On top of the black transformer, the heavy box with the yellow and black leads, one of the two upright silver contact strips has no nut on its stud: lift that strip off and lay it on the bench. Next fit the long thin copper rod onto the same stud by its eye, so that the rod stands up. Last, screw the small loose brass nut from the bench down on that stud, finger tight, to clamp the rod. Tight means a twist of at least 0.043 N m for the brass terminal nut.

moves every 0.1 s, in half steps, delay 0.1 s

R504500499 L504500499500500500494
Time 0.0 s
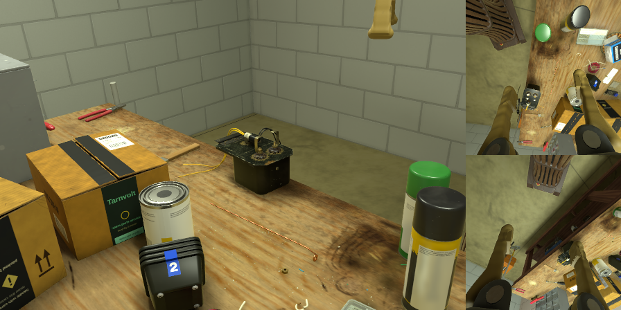C525 R593524510500600501464501407100e641464569 L555527409500600500464500407100e619444447

L496508511500494500500
L484526528500484500485
L469548555500470500500
L457568576500460500491
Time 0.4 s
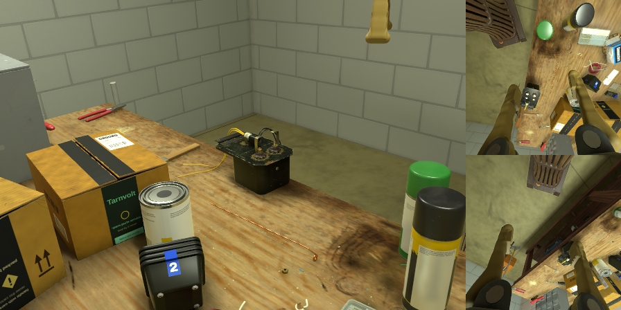C525 R593524510500600501464501407100e641464569 L554528411500600501467501406085e618445448

L448580590500452500500
L447586596500450500491
L446586598499448502500e425594572
L445586600499448502490e430590557
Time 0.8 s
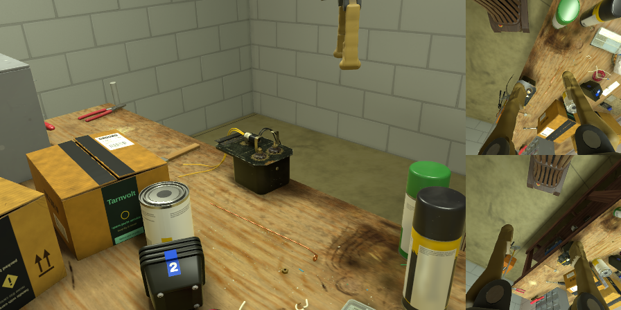C525 R593524510500600501464501407100e641464569 L545542426501600500494500400067e610453457

L443586599499448502500e432590545
L445588600502448501491e433586528
L444588597501448503500e433592524
L445586600501448503491e433596517
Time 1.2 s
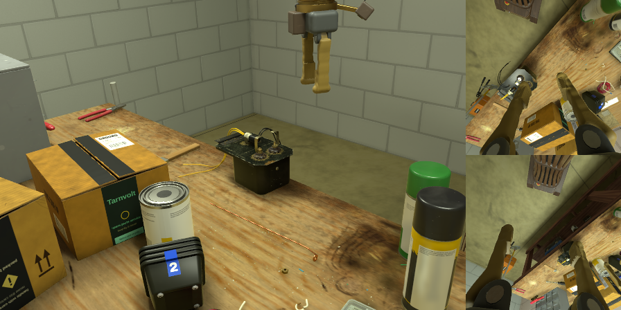C525 R593524510500600501464501407100e641464569 L535557443501600500524500403048e603464466

L445584600501448503500e435604518
R504498499 L445584600501448503495
L452576587501454503500
L461564573502462501500
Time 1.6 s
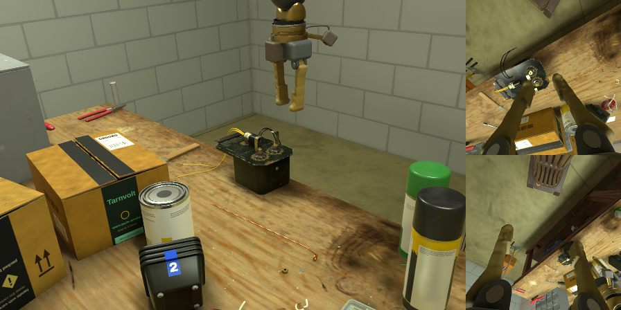C525 R593524510500600501464501407100e641464569 L526571459501600500551499414034e596476470

L475542549502474501500
L489520526
hold
hold
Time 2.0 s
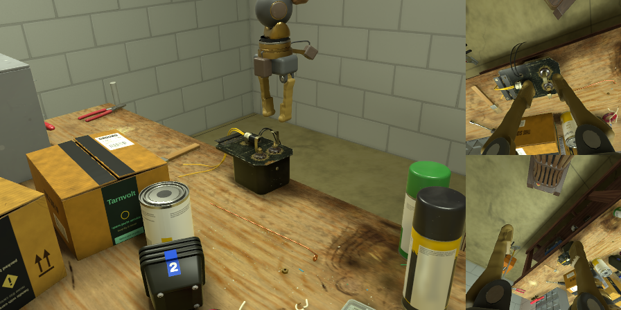C525 R593524510500600501464501407100e641464569 L521578467501600500563499422034e592486473

hold
hold
hold
hold
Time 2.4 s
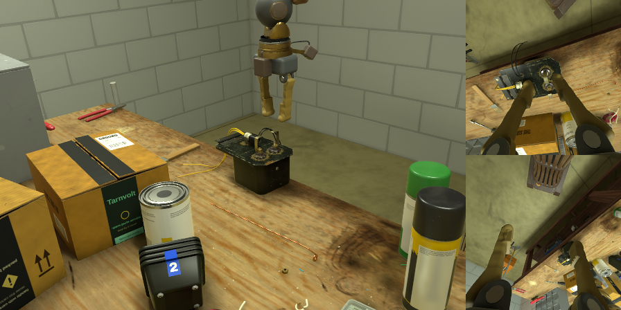C525 R593524510500600501464501407100e641464569 L521578467501600500563500422034e592486473

L505496497
hold
L505496497
L505496497
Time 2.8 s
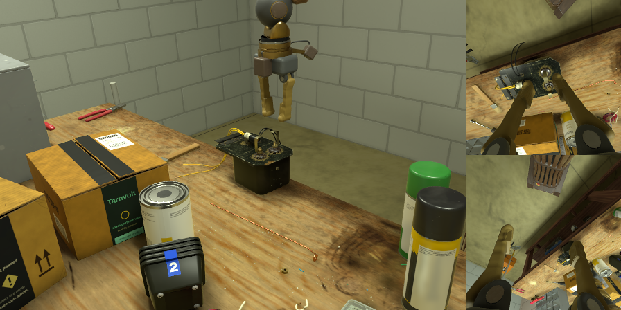C525 R593524510500600501464501407100e641464569 L521578467500600500563500422034e592486473

hold
hold
L505500497499500502496
L505512497
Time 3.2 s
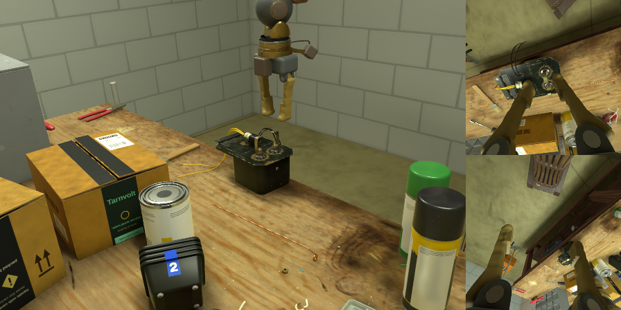C525 R593524510500600501464501407100e641464569 L521578467500600500563500422034e592486473

L505528497499500502495
L505542497
L506548496500502500497
L504546495
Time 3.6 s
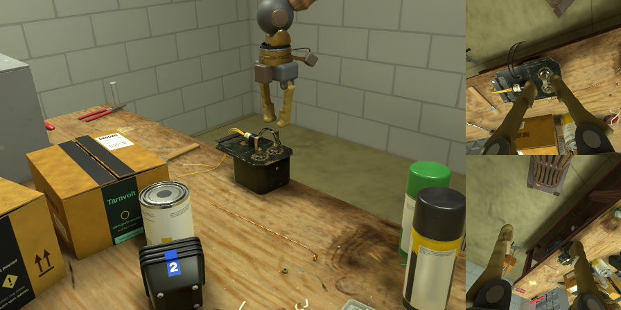C525 R593524510500600501464501407100e641464569 L521583467500600500563500422023e591488473

L504540495
L505526497
hold
hold
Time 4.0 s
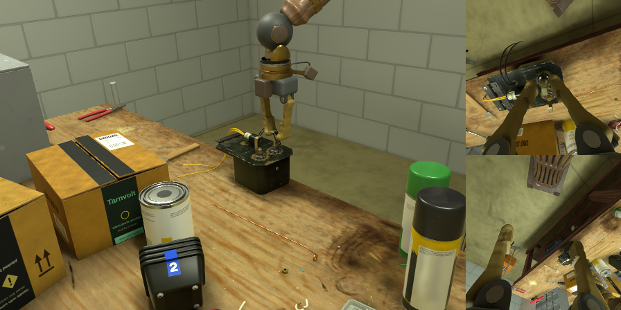C525 R593524510500600501464501407100e641464569 L521589466500600499562499422023e589492472

L504498499502500501478
hold
hold
hold
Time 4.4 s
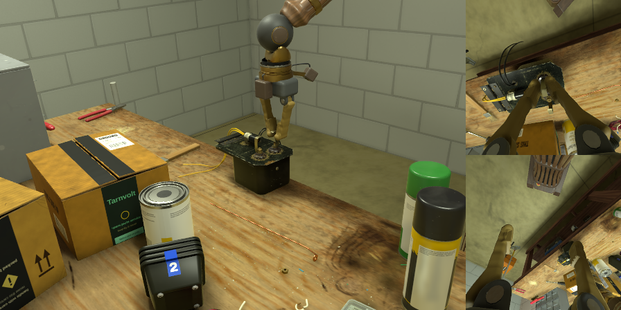C525 R593524510500600501464501407100e641464569 L521589466500600500562500422007e589492472

hold
hold
hold
hold
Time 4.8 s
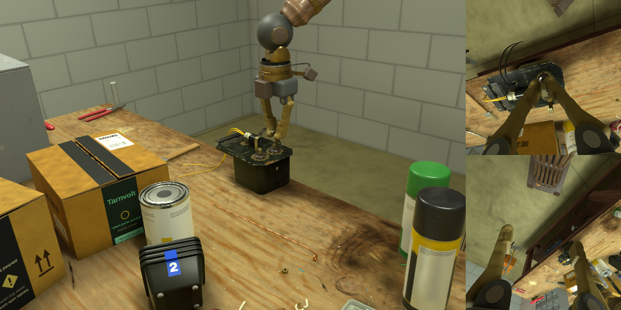C525 R593524510500600501464501407100e641464569 L521589466500600500562500422007e589492472

hold
hold
hold
L506500500
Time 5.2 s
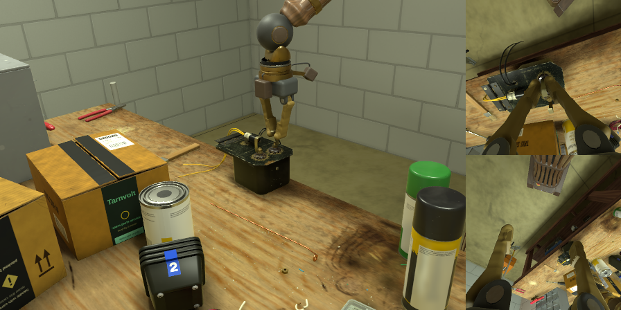C525 R593524510500600501464501407100e641464569 L521589466500600500562500422007e589492472

hold
hold
hold
L504478499
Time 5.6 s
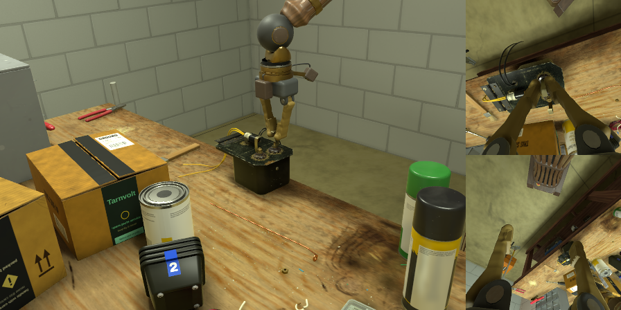C525 R593524510500600501464501407100e641464569 L521589466500600500562500422007e589492472

L508460496
L515452475
L524464449
L535486415
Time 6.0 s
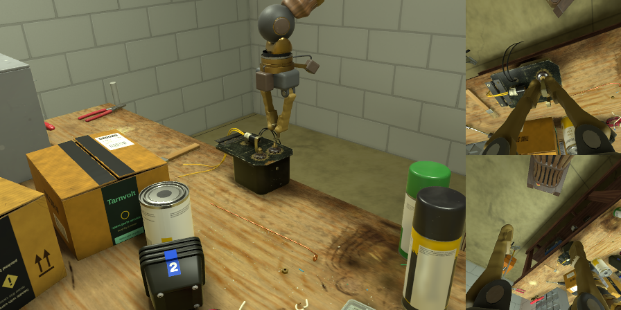C525 R593524510500600501464501407100e641464569 L522584465500600500562500422007e590489472

L542510394e479502463
L544544395
L538578412
L525608443
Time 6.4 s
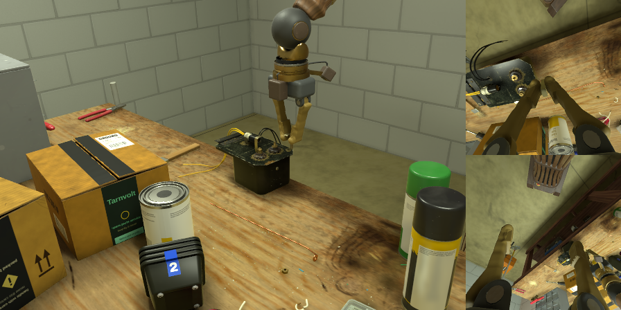C525 R593524510500600501464501407100e641464569 L528587449500600500562500422007e589484467

L515622469
L508612488
L506588496
L504552499
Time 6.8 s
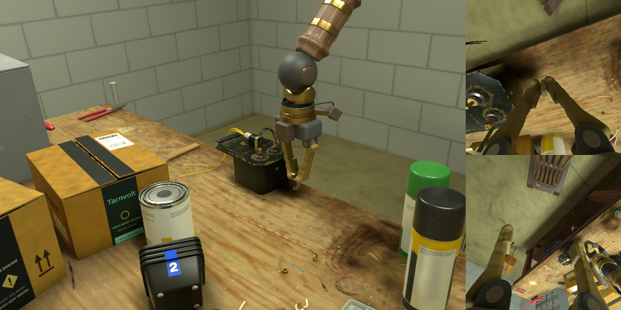C525 R593524510500600501464501407100e641464569 L530606444501600500562500422007e583493461

L504524499
hold
L505500497499500502500
hold
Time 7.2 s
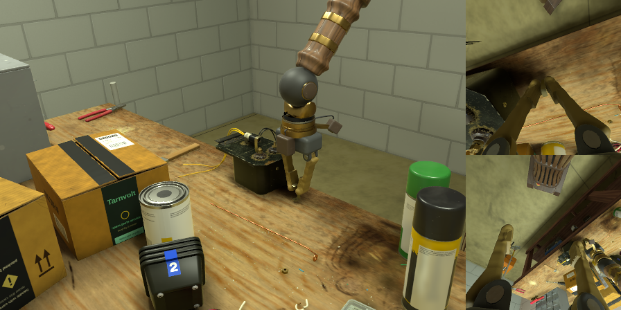C525 R593524510500600501464501407100e641464569 L530611444500600500562500422007e581498460

hold
L503496499
hold
hold
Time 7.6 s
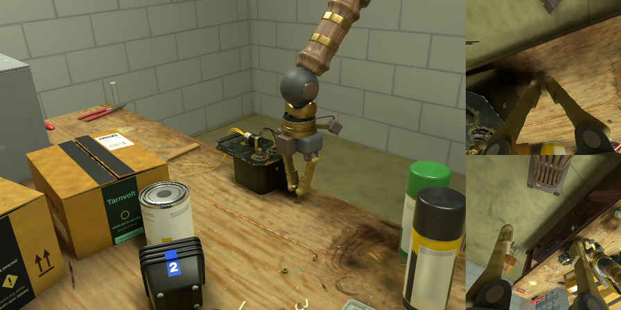C525 R593524510500600501464501407100e641464569 L530611444500600500562500421007e581498461

L503502497
L503506497
L503510497
L505510497
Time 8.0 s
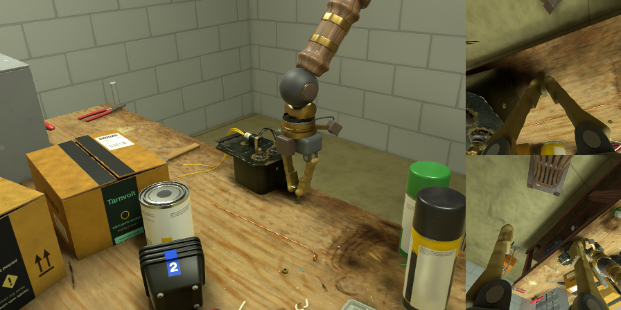C525 R593524510500600501464501407100e641464569 L530611444500600499562500421007e581499460

L505512497
R504500501 L504498499
hold
hold
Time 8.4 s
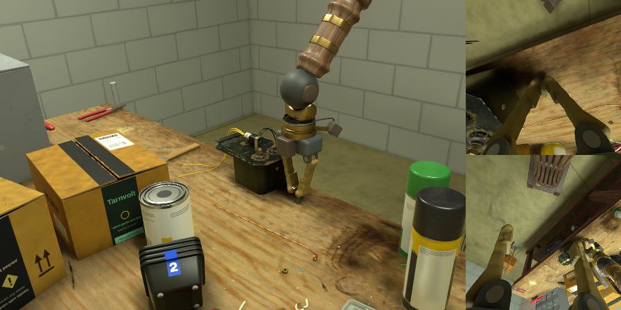C525 R593524510500600501464501407100e641464569 L530612444499600500562500421007e581499460

hold
R505498497
L505498497
L505498497500500500516
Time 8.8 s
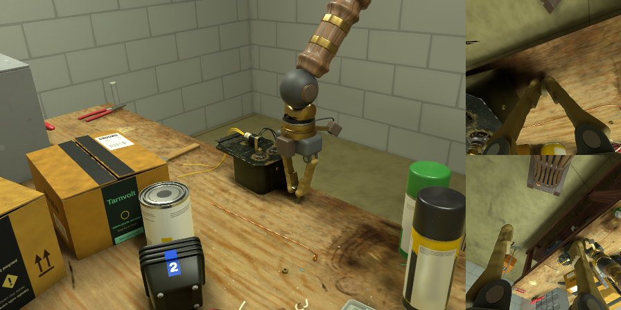C525 R593524510500600501464501407100e641465570 L530612444500600499562500421007e581499460

hold
hold
hold
hold
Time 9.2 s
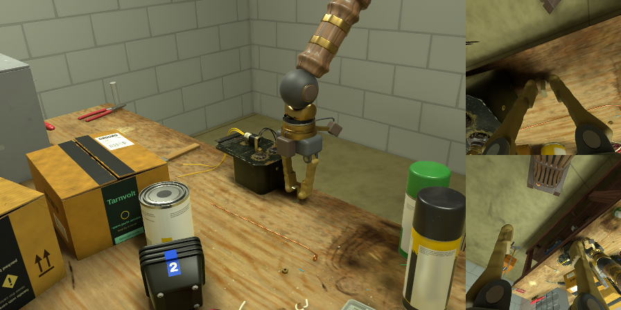C525 R593524510500600501464501407100e641464569 L530612444500600499562499421023e581499460

hold
hold
hold
L503496497
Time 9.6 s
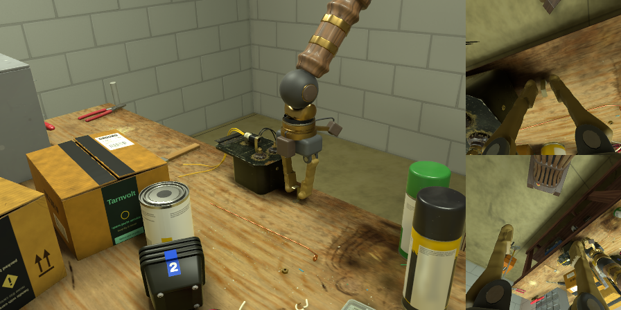C525 R593524510500600501464501407100e641464569 L530612444500600499562499421023e581499460

hold
hold
L503470497
L503442497502498501500
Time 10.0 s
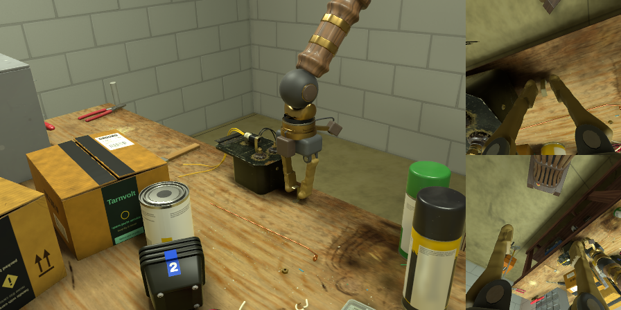C525 R593524510500600501464501407100e641464569 L530612444500600499562499421023e581499460

L504406495502496501500
L504386487502490501500
L505390468500474500500
L503406446500454500500
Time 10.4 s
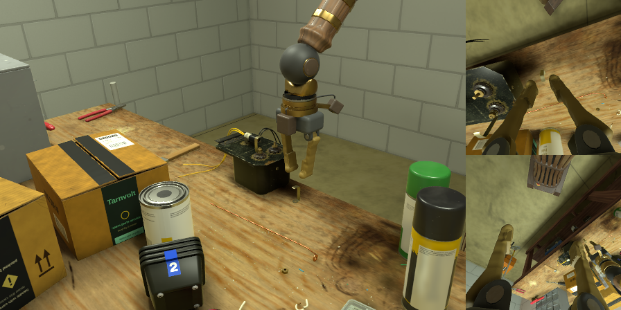C525 R593524510500600501464501407100e641464569 L530598443499600500564500423023e584490461

L503434429500438500500e494502487
L503452421502430501500e485516482
L504468419502428501500
L502474418504428501500
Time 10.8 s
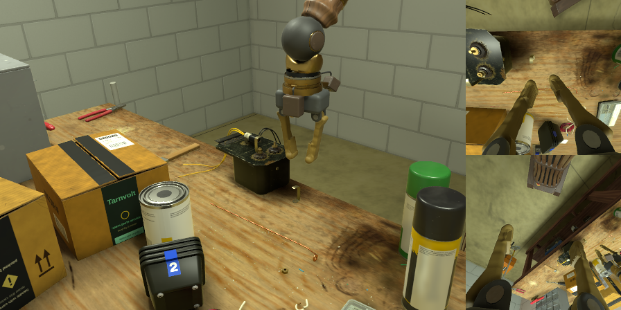C525 R593524510500600501464501407100e641464569 L530587432500600500586500449023e586483459

L502484418504428501500
L502494418506428502500
L502508418509428503500
L503518421511430506500
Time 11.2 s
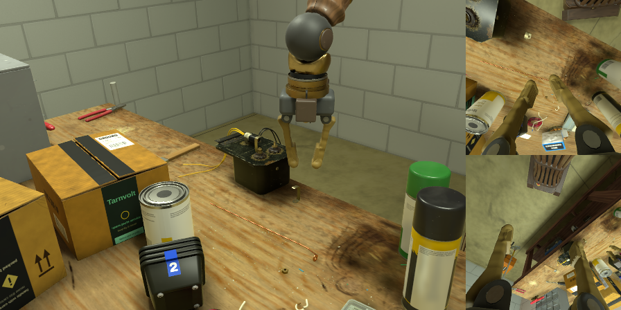C525 R593524510500600501464501407100e641464569 L530584419498600502599502487023e584482453

L502528420515430507500
L501534422515430507500e469552441
L501538422516430510500e470556439
L502544425514432509500
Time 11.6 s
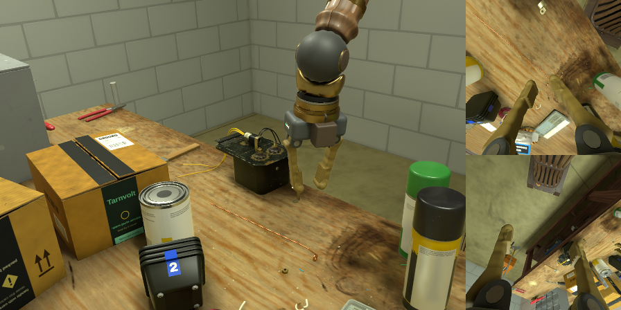C525 R593524510500600501464501407100e641464569 L529589407493599509596504527023e580485442

L503568435512444508500
L501590452509460505500
L503596473505476504500
L504580489
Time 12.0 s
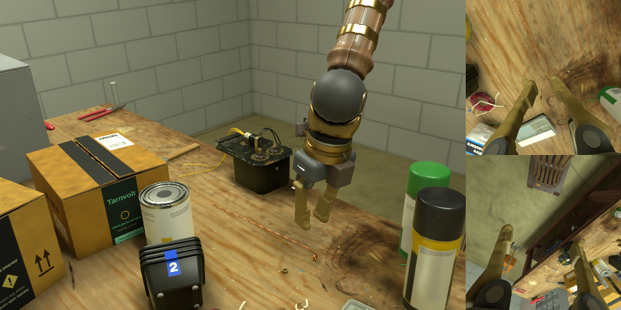C525 R593524510500600501464501407100e641464569 L529601397487598512583504555023e577492431

L505550497
hold
hold
hold
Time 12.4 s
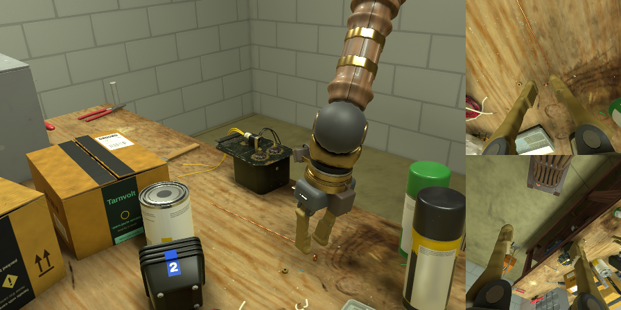C525 R593524510500600501464501407100e641464569 L529609396486598512581505558023e575500428

hold
L505506497
L505516497498502499500
L503522497e492552516
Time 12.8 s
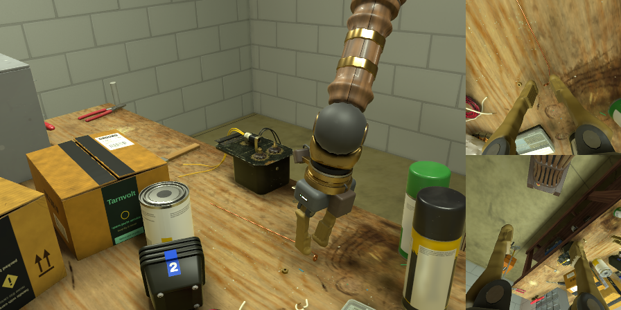C525 R593524510500600501464501407100e641464569 L529610396485598512581505558023e575500428

L503522499
L504514499
hold
hold
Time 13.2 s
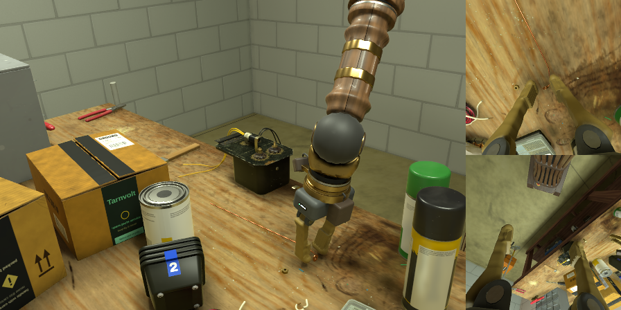C525 R593524510500600501464501407100e641464569 L529614396486598511582505557023e574504428

hold
hold
L503502497
L503506497
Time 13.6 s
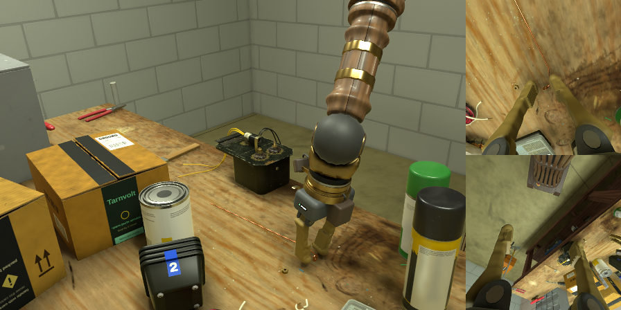C525 R593524510500600501464501407100e641464569 L529614396486598511582505557023e574504428

L503510499
L504512499
L504510499
R504500501 L504498499
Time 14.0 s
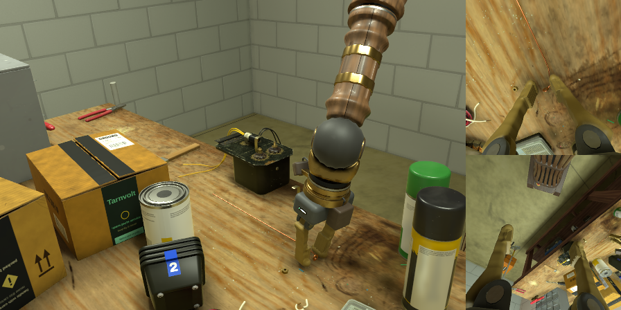C525 R593524510500600501464501407100e641464569 L529615396486598511582505557022e574505428

hold
hold
hold
hold
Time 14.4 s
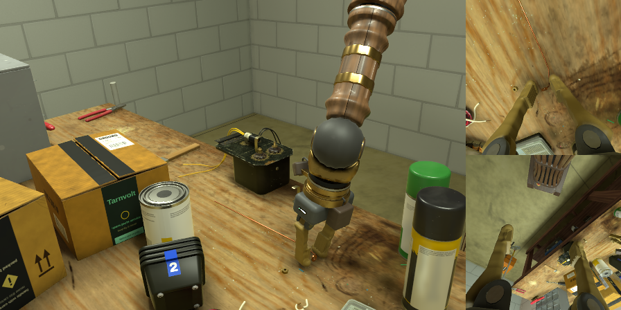C525 R593525511500600501464501407100e641465570 L529615396486598511582505557023e574505428

hold
L504498499500500500490
hold
L505500497
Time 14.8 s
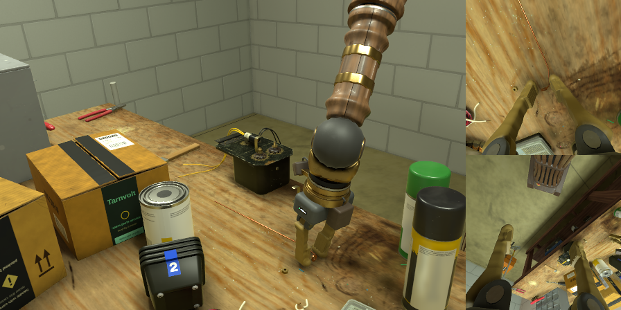C525 R593524511500600501464501407100e641465570 L529615396486598511582505557018e574505428

L503500497499498502496
L503502497
hold
hold
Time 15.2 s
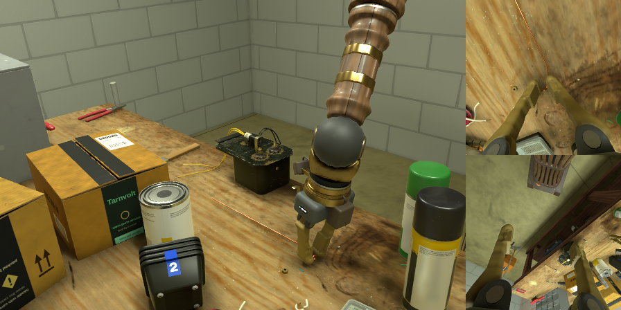C525 R593524511500600501464501407100e641464570 L529615396486598511582505557012e574505428

hold
L503502497500500500494
L503502497500500500494
L503502497500500500494
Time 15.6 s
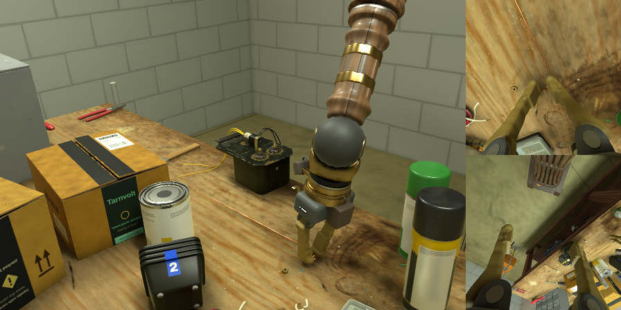C525 R593524511500600501464501407100e641465570 L529615396486598511582505557012e574505428

hold
hold
hold
hold
hold
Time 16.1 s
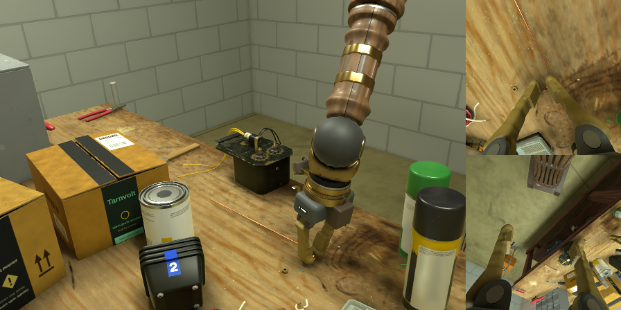C525 R593524511500600501464501407100e641465570 L529615396486598511582505557011e574505428

hold
L503480497
L503458499
L503432503501500503500
L504418512505498504500
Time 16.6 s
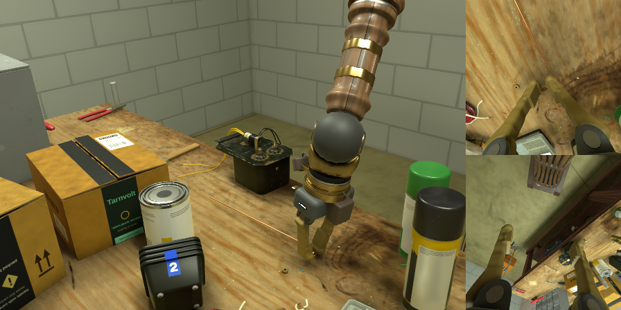C525 R593525511500600501464501407100e641465570 L529613396486598511582505557011e574503428

L502410530514494509500
L497406552523490514500e518438516
L495402572531488521500e523432514
L494400587534486524500e527428507
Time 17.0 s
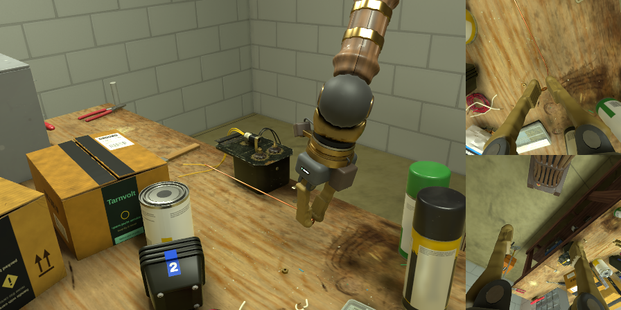C525 R593524511500600501464501407100e641465570 L528598402480596518579505561011e577491429

L495402597537484527500e532428498
L493408603540484530500e534436488
L491426613543482536500e528452480
L491444621545480541500e517474474
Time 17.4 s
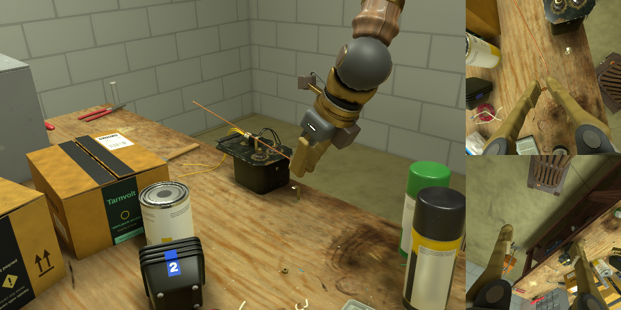C525 R593525511500600501464501407100e641464570 L527582418463586534573504568011e584475428

L490468630543478546500e499504485
L489484633542476550500e478534509
L489494633540474551500e461560533
L488498629539474553500e451580551
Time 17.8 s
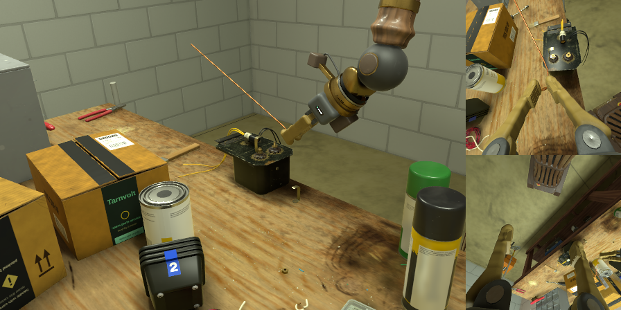C525 R593524511500600501464501407100e641465570 L524577439439563547563503578011e587470424

L490502623539474553500e447602558
L491510613538474555500e444624559
L493530589537474555500e444654547
L497550558533472553500e449678514
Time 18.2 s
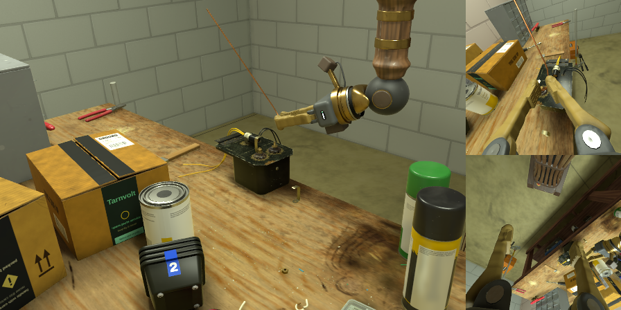C525 R593524511500600501464501407100e641464570 L522577458420536548552502585011e580482431

L499558527526474547500e461678489
L503554505519478538500e477654475
L504534495511488525500
R505498497 L504518495
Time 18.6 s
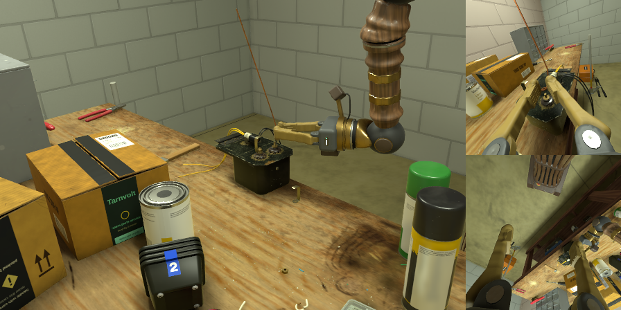C525 R593525511500600501464501407100e641465570 L521586465407503537537501593011e574507431

hold
hold
hold
hold
L503498499499500502500e499514502
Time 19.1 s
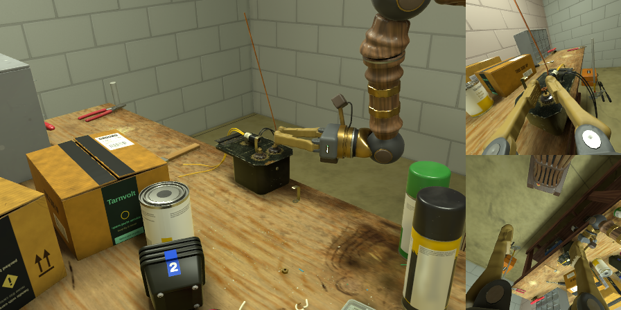C525 R593524510500600501464501407100e641464570 L521588465407499536536501593011e573513430

L502498501499500504500e499518497
L502500501498500506500e501524492
L500500500498500506500e500526494
L500500500497500508500e501526492
